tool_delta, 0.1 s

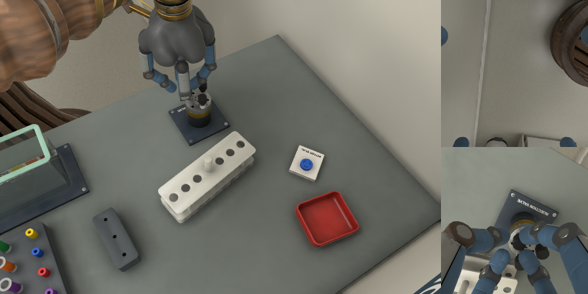R -68 554 474, 0 100 0, 98 0 20, 23, tips 0 -21 179, 22 0 179, 0 21 179, -21 0 179. L -165 578 964, 0 100 0, -6 0 -100, 195, tips 0 110 179, 110 0 179, 0 -110 179, -110 0 179. Base. Camera 688, 2 86 50, 100 -2 0

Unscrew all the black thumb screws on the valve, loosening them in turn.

R500500500500501549501t500500500i499500500m500500500r501500500 L500500500500500500500
